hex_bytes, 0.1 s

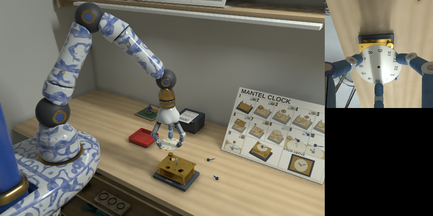R 27 614 931, 6 100 -5, 92 -3 38, 68, tips 0 -41 146, 37 21 146, -37 22 145. Base. Camera 766, 0 45 89, 100 0 0

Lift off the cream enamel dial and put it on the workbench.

8E778F87F7E67A08C09F2800800800800800800800800800800800800
